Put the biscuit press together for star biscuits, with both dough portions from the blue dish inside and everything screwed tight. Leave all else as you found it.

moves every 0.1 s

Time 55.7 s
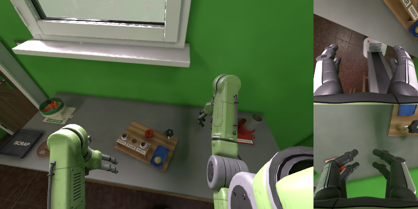C547 R564647349501600500409501541033t519475647i518525647m482525646r482475647e551610278 L439651295500600500598500522126t518574647i518426647m482426647r482574647e450616224

R450524483500500501500
R452525481
R452525479
R453524478e492513478
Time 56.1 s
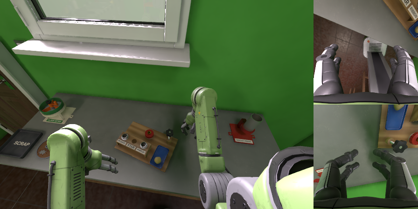C547 R544657342501600500409501541034t519475647i518525647m482525646r482475647e545620270 L439651295500600500598500522126t518574647i518426647m482426647r482574647e450616224

R453524478e494509479
R453523478
R453524477
R454523478
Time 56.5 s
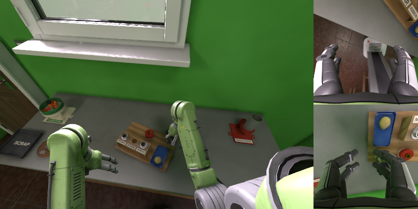C547 R524667333501600500409501541034t519475647i518525647m482525646r482475647e543625262 L439651295500600500598500522126t518574647i518426647m482426647r482574647e450616225

R454524478
R457524480
R462523481
R472519486
